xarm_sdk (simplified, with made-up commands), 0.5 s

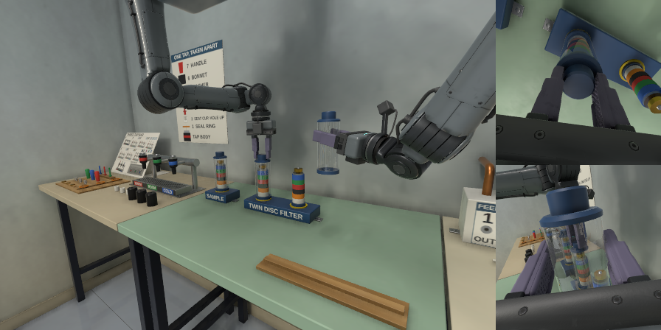R 268 -160 1078, 34 92 17, 94 -35 0, 57. L 337 94 999, 0 0 -100, 27 -96 1, 35. Base. Camera -367 -381 1130, 78 60 -19, 60 -80 -4
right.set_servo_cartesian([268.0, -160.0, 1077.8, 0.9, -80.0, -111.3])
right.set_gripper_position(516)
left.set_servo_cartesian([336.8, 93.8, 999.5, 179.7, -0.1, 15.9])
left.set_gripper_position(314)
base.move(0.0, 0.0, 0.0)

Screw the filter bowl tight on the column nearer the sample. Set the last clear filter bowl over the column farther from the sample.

right.set_servo_cartesian([267.9, -160.0, 1078.0, 0.9, -80.0, -111.2])
right.set_gripper_position(426)
left.set_servo_cartesian([337.3, 93.8, 999.4, 179.7, -0.2, 3.0])
left.set_gripper_position(450)
base.move(0.1, 0.0, 0.0)
